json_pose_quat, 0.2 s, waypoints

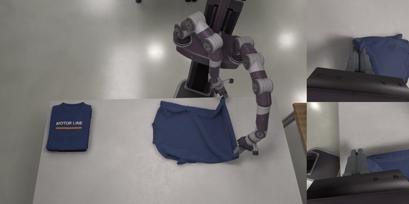R 239 213 125, -3 57 -82, 84 46 29, 4. L 607 376 127, 46 -29 -84, 11 -92 38, 7. Base. Camera 1175 46 1732, -40 -16 -90, -36 93 -1
{"right": {"position": [0.239, 0.213, 0.125], "rotation": [0.153, -0.452, -0.841, -0.254], "gripper": 0.004}, "left": {"position": [0.607, 0.376, 0.127], "rotation": [0.174, 0.954, 0.100, 0.222], "gripper": 0.007}, "base": [0.000, 0.000, 0.000]}

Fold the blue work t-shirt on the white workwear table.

{"right": {"position": [0.231, 0.231, 0.096], "rotation": [0.179, -0.469, -0.828, -0.249], "gripper": 0.003}, "left": {"position": [0.601, 0.394, 0.099], "rotation": [0.155, 0.956, 0.104, 0.225], "gripper": 0.003}}
